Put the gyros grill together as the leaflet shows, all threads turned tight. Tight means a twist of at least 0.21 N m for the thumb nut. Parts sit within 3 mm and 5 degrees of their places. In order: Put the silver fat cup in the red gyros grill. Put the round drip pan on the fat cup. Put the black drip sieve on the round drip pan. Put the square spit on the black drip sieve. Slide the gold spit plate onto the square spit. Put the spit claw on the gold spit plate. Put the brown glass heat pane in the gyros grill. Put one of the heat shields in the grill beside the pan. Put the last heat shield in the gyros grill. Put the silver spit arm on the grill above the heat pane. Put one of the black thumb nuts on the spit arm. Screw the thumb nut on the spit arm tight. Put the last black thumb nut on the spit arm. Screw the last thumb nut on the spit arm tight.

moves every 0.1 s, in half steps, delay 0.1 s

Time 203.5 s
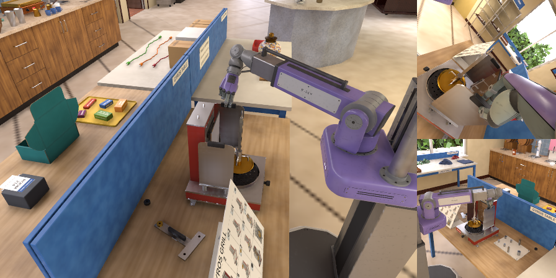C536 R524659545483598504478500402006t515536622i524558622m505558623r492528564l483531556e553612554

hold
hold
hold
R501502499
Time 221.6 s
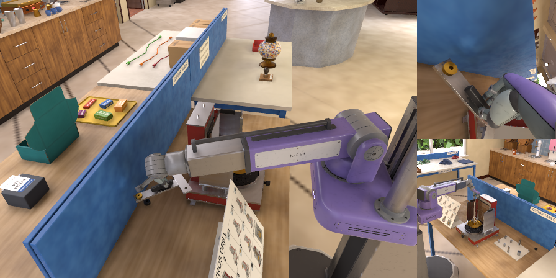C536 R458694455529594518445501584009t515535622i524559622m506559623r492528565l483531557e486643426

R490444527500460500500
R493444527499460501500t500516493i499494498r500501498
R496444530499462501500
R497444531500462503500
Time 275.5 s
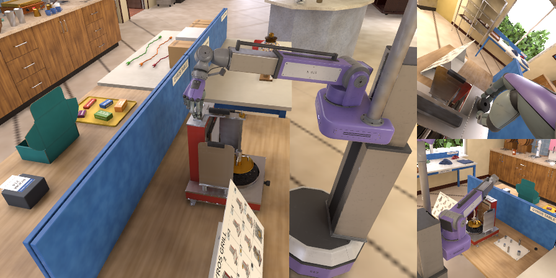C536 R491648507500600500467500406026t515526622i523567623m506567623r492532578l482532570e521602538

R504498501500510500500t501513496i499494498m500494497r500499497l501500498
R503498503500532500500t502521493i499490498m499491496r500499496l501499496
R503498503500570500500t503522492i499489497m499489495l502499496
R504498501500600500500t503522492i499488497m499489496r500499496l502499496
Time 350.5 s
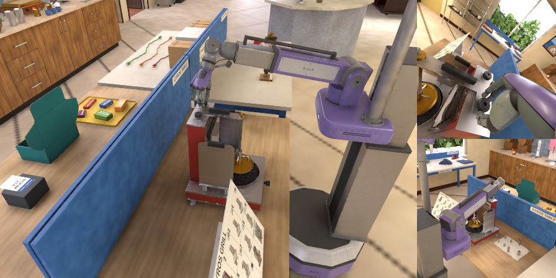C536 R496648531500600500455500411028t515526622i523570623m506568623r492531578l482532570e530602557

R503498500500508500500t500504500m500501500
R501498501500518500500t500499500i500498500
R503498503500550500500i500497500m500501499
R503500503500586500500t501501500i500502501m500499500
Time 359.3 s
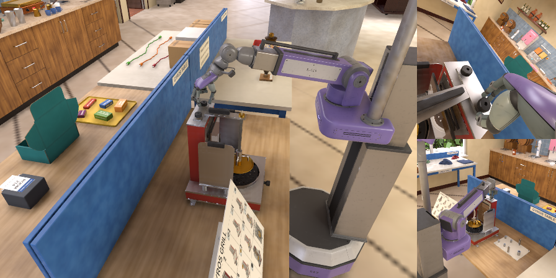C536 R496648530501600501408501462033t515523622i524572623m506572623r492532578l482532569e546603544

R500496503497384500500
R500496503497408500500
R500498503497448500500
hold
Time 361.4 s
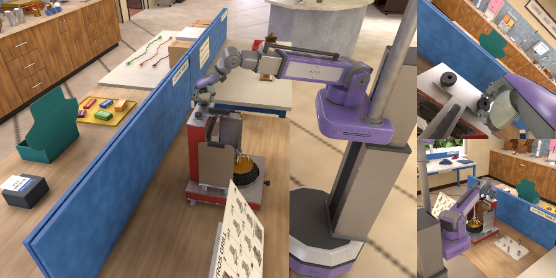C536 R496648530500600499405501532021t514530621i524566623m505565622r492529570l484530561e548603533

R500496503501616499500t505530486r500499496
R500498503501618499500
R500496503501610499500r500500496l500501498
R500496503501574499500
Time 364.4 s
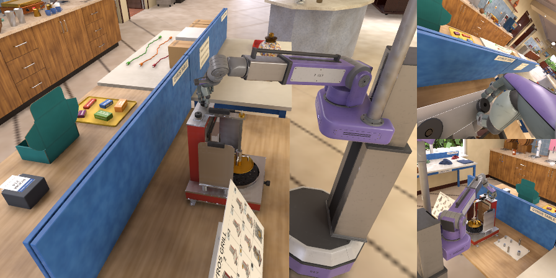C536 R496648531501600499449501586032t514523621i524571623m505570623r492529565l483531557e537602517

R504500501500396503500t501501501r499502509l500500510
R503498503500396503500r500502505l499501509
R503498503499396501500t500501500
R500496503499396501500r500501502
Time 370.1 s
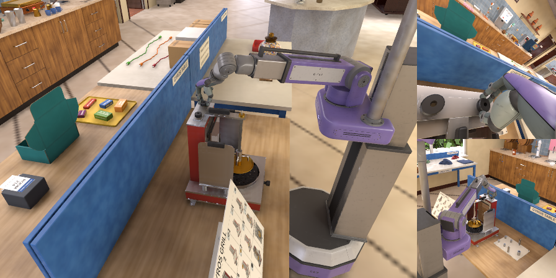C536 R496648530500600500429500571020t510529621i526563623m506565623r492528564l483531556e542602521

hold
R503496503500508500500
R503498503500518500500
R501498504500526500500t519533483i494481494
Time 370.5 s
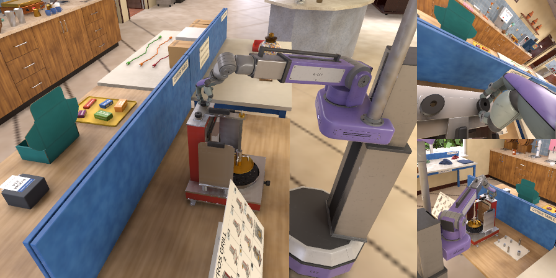C536 R496648530500600500430500571020t511530621i526564623m506565623r492528564l483531556e542602521

R501496504500530500500
R501498504500526500500
R501498501
hold
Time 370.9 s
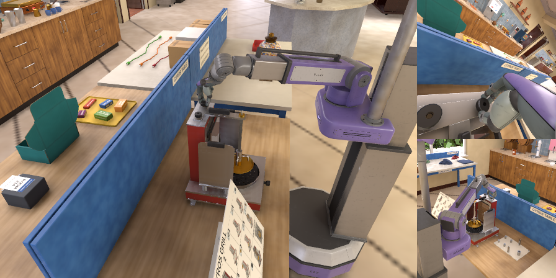C536 R496648531500600500442500582020t512529622i523565623m506564622r492528564l483531556e539602518

hold
R500498500500512500500m500487494
R499498501500524500500
R499498501499530499500
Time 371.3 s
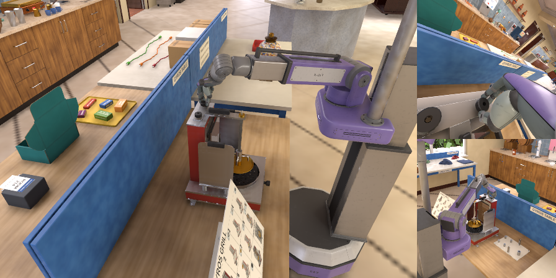C536 R497648531500600500447500585020t512529622i523566623m506563622r492528564l483531556e539602517

R496498499499528499500
R496498499500518500500
Rm499489496
hold
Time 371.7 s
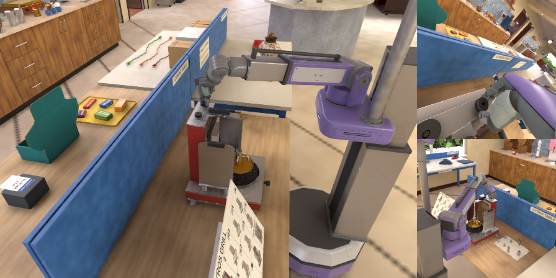C536 R497648531500600500461500592019t511529622i522566623m507562621r492528564l483531556e535602515

hold
R496496499499498501500t511518494i499489498m499495498r500500499
R494494497499496501500t499500500i500499500m500500499r500500501l500500499
R496494499499496499500t500499500i500501500m500501500r499500500l499500500
R496494499499498499500r500500499l500500501
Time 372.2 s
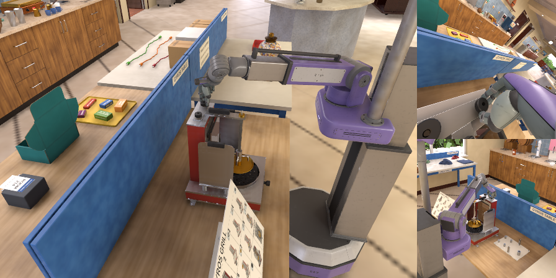C536 R497648531500600500459500591022t509528622i522567623m506563622r492528564l483531556e535602515

Rt503500500i500501500m501501500r500500499l500500501
Rt502500500i500501500l501500500
Rt502496499i500505500m501504499r500500501l501500501
Rt504492499i500507499m500510499r499501505l500499505
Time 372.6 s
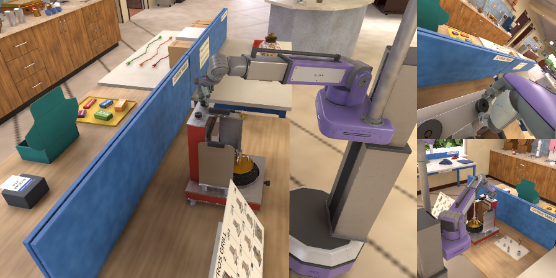C536 R496647531500600500459500591026t510526622i522568623m507566622r492528564l483531556e535602515

Rt505491500i501509500m500514500r499501506l500500509
Rt503495501i501505500m499510501r499503507l500500506
R504494501i501502500m499503501r500502507l500502509
R504472501t500497500i501503500m500503501r500502506
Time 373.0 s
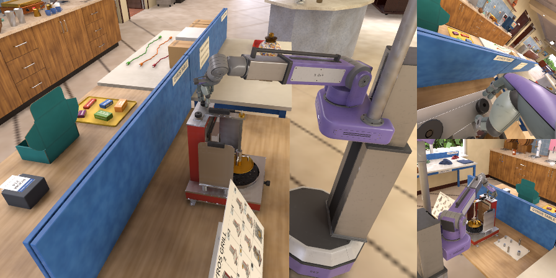C536 R496647530500600500458500591044t515518622i523577623m506578622r492530572l483531563e535601515

R504448501t500494500i501507500m500506500
R518432504t500492500i500508500m500508500r500500502
R535428507i500506500m500505500l500501502
R562434512
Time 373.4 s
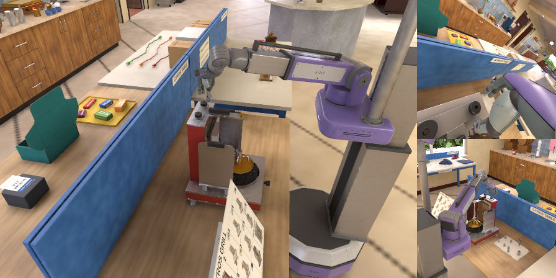C536 R498637531500600500458500591057t515512622i524583623m506584623r492531578l482532569e536595515

R579442515
R586446516l500500501
R583448516l500500501
R566460513
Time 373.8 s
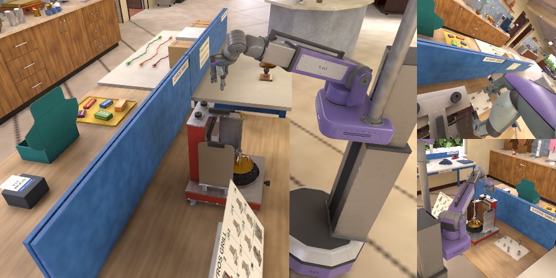C536 R513626533500600500458500591060t515510622i524585623m506585623r492531578l482532570e549585517

R545474509
R523486506
hold
hold
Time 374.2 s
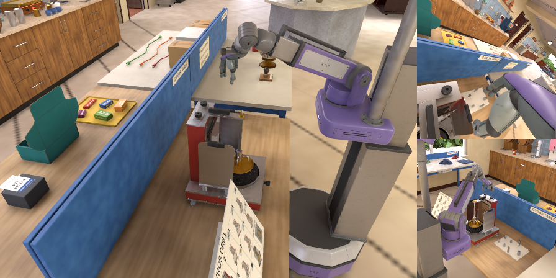C536 R521621534500600500458500591060t515510622i524585623m506585623r492531578l482532570e558581519

hold
hold
hold
hold
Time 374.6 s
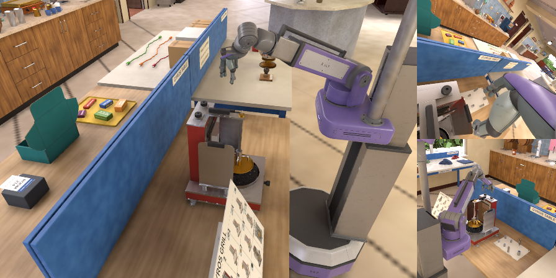C536 R521621534500600500458500591060t515510622i524585623m506585623r492531578l482532570e558580519

hold
hold
hold
hold
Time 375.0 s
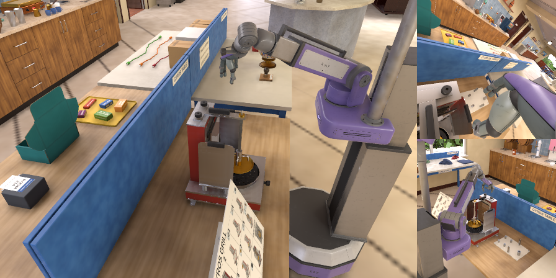C536 R521621534500600500458500591060t515510622i524585623m506585623r492531578l482532570e558580519

done
